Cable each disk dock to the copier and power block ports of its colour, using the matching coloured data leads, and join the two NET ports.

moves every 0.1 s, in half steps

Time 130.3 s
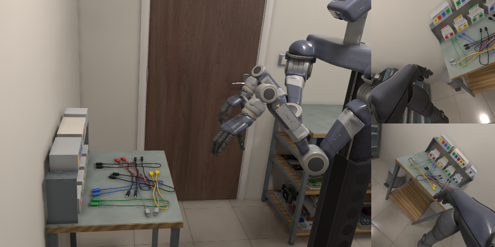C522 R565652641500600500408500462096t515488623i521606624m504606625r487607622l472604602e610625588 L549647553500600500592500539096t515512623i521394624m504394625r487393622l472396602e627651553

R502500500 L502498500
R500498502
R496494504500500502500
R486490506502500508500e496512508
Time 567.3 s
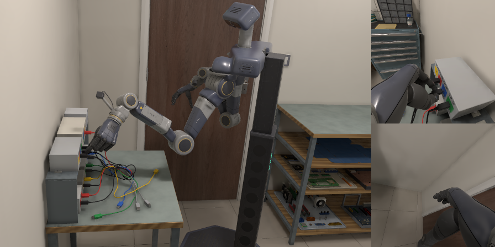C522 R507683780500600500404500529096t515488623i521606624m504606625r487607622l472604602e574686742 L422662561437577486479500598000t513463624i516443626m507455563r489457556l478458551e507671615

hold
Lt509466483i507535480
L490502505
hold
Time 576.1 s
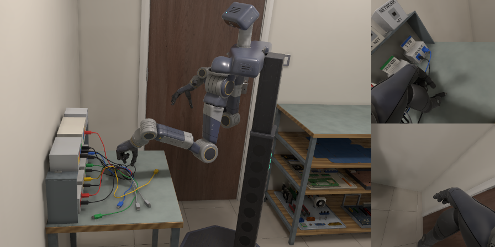C522 R506683780500600500404500529096t515488623i521606624m504606625r487607622l472604602e574686742 L451703620502599514590504456011t515471625i515434625m506457574r490460566l479461559e536685628

L499528491514500509500
L500524494514500507500
L501522496511500506500
L501518498505500504500
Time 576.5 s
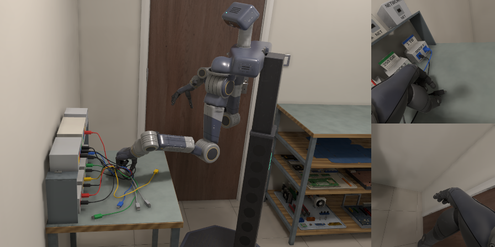C522 R506683780500600500404500529096t515488623i521606624m504606625r487607622l472604602e574686742 L450709619496597523589514457011t515471625i515434625m506457574r490460566l479461559e537685629

L502512501
hold
hold
hold
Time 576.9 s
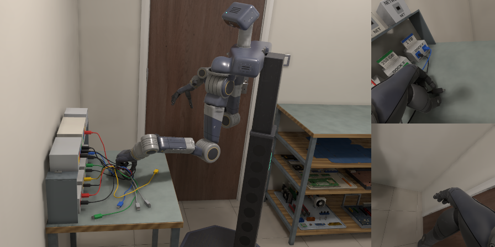C522 R506683780500600500404500529096t515488623i521606624m504606625r487607622l472604602e574686742 L450711619496597524589514457011t515471625i515434625m506457574r490460566l479461559e538685630

L504498501501500513500
L504496501502498524500
L506496502503496527500
L506496502503496527500
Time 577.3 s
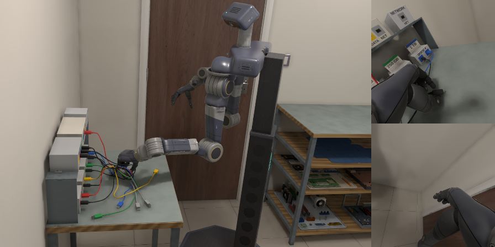C522 R506683780500600500404500529096t515488623i521606624m504606625r487607622l472604602e574686742 L450710619484596525587525458011t515471625i515434625m506457574r490460566l479461559e542686635

L504498501500498517500
hold
hold
hold
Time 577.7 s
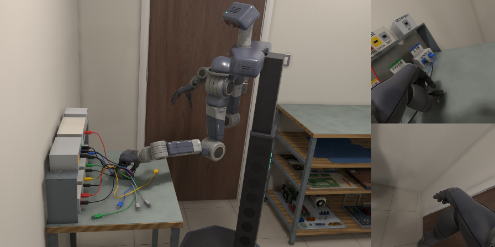C522 R506683780500600500404500529096t515488623i521606624m504606625r487607622l472604602e574686742 L450710619474593525585534460011t515471625i515434625m506457574r490460566l479461559e544686637

hold
Lt500494500i501505500
hold
Lt500494500i501505500
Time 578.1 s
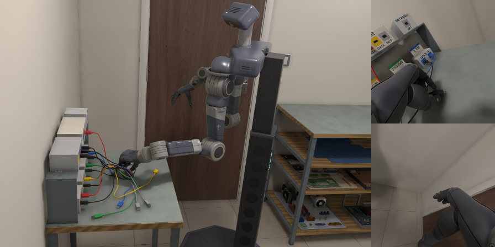C522 R506683780500600500404500529096t515488623i521606624m504606625r487607622l472604602e574686742 L450710619474593525585534460005t515468625i516438625m506456574r490460566l479461559e544686637

Lt500494500i500505500
Lt500494499i500505500
Lt500498499i500501499
Lt500495498i501505498m500500499r500500499
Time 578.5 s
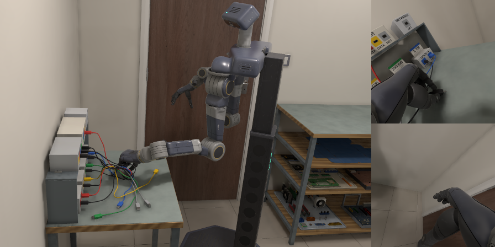C522 R506683780500600500404500529096t515488623i521606624m504606625r487607622l472604602e574686742 L450710619474593525585534460001t515465625i516440626m506456574r490460566l479461559e544686637

Lt501490497i502509497m500500497r500500497l500500497
Lt501489497i502510497
Lm500500497r500500497l501500497
Li501510497m500500497r500500497l501499498
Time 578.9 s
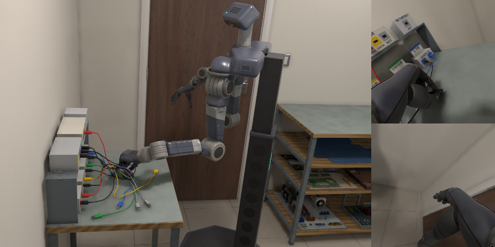C522 R506683780500600500404500529096t515488623i521606624m504606625r487607622l472604602e574686742 L450710619474593525585534460000t515463624i516441625m506456571r490460563l479461557e544686637

Lm500500497l501499498
Lm500500497r500500497l500500498
Lm500500497r500499497l500500498
hold
Lt502483494i503516494m500500497r500499498l500499498
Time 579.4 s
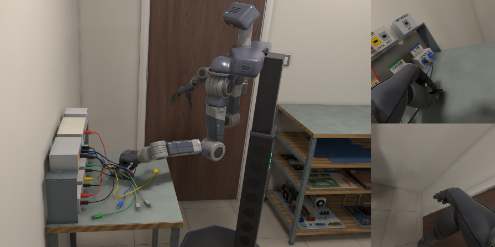C522 R506683780500600500404500529096t515488623i521606624m504606625r487607622l472604602e574686742 L450710619474593525585534460000t515464625i516441625m506456567r490460559l479460554e544686637

Lt503474488i505525488r500499498
L504498506501498496500t503472487i505526487m500499497
L506498517502496490500i505527487r500499499l500499499
L507498526502496484500r500499499l500499499
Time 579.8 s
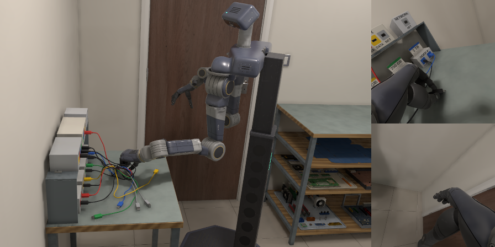C522 R506683780500600500404500529096t515488623i521606624m504606625r487607622l472604602e574686742 L450710621477594525587531461000t515462624i516442625m506455564r490459557l478459552e544686638

L509498529502494482500m500500499
L509496527502494484500r500499499
L511498528502494484500
L510498529502494484500
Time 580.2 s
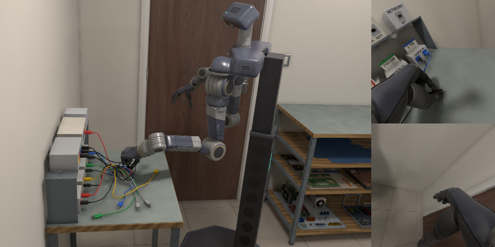C522 R506683780500600500404500529096t515488623i521606624m504606625r487607622l472604602e574686742 L452709626488596526591521465000t515462624i516442625m506455563r490458556l478458551e545686638

L510498529502496484500
L510500529502496482500
L512500532502496482500
L510500529501498485500
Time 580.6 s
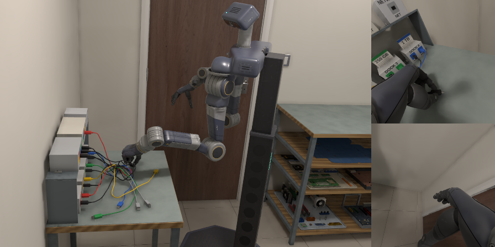C522 R506683780500600500404500529096t515488623i521606624m504606625r487607622l472604602e574686742 L454709631499596526595509470000t512462624i516442625m506455563r490457556l478458551e545686638

Lt511474489
hold
L505502510t514474489
hold
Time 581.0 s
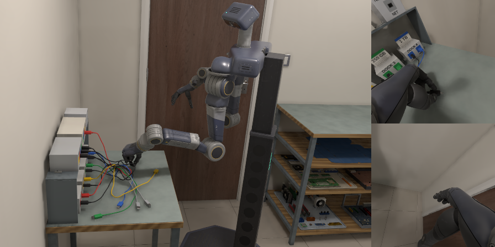C522 R506683780500600500404500529096t515488623i521606624m504606625r487607622l472604602e574686742 L455709633503596526596505471000t508461623i516442625m506455563r490457556l478458551e544686637

hold
Lt514474488
hold
hold
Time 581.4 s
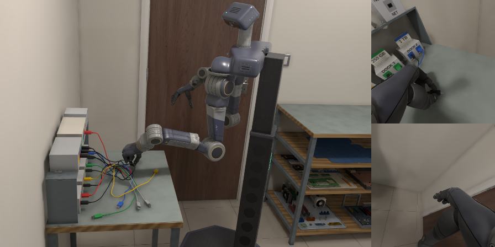C522 R506683780500600500404500529096t515488623i521606624m504606625r487607622l472604602e574686742 L455709633503596526596505471000t509461623i516442625m506455563r490457556l478458551e544686637

Lt514473488i505526488
hold
hold
hold
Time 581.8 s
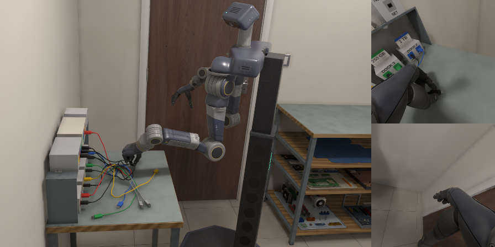C522 R506683780500600500404500529096t515488623i521606624m504606625r487607622l472604602e574686742 L455709633503596526596505471000t511462623i516442625m506455563r490457556l478458551e544686637

Lt514473488
hold
L501498498501502498500t514474489i505525489
L493492478498506495500t513475489i504524489
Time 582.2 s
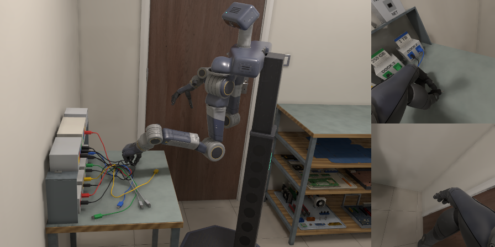C522 R506683780500600500404500529096t515488623i521606624m504606625r487607622l472604602e574686742 L455708633504596526596505471000t514462624i516441625m506455563r490457556l478458551e544686637

L486488463496508494500t511476490i504523490e465494455
L481486454497506497500t507477490e463492450
L487488461497504497500t495484493
L494492483
